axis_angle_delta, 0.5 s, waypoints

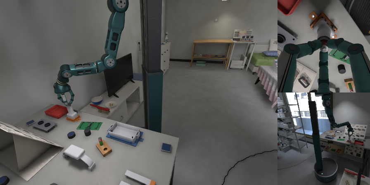R 505 88 137, 0 0 -100, -95 31 0, 14, tips 0 -14 153, 14 8 153, -13 8 153. Base. Camera 130 938 601, -13 -87 -47, -98 18 -6

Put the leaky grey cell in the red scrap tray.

position: 0.0 0.0 2.2; gripper: 0.0; thumb: 0.0 1.5 -0.8; index: -1.8 -1.1 -1.2; middle: 1.8 -1.1 -1.2
base: 0.0 0.0 -0.1
